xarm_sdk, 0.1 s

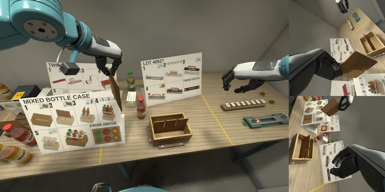R 405 -305 369, 30 -16 -94, 61 79 6, 14, tips 15 32 125, 24 61 125, 7 61 126. L 443 115 409, 25 18 -95, -59 81 0, 0, tips 15 -38 125, 24 -50 126, 6 -53 125. Base. Head 0 48. Camera 111 0 651, 67 0 -74, 0 -100 0
right.set_servo_cartesian([404.8, -304.9, 368.6, 176.4, 19.6, 141.2])
right.set_gripper_position(127)
right.move_thumb(15.2, 32.0, 124.8)
right.move_index(23.9, 61.4, 125.5)
right.move_middle(7.0, 61.2, 125.9)
left.set_servo_cartesian([442.9, 115.4, 408.9, 179.9, 18.0, -143.8])
left.set_gripper_position(0)
left.move_thumb(14.7, -38.4, 124.6)
left.move_index(23.5, -50.3, 125.6)
left.move_middle(6.5, -53.3, 124.7)
base.move(0.0, 0.0, 0.0)
head.move(0.0, 47.6)

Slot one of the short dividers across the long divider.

right.set_servo_cartesian([405.0, -304.8, 368.6, 176.4, 19.5, 141.2])
right.set_gripper_position(128)
right.move_thumb(15.3, 31.8, 124.9)
right.move_index(23.8, 61.5, 125.5)
right.move_middle(7.0, 61.3, 125.9)
left.set_servo_cartesian([444.9, 61.7, 394.6, 179.9, 18.0, -149.2])
left.set_gripper_position(3)
left.move_thumb(18.1, -51.5, 120.0)
left.move_index(23.5, -48.9, 124.5)
left.move_middle(6.0, -48.6, 122.7)
base.move(0.0, 0.2, 0.0)
head.move(-0.1, 47.6)
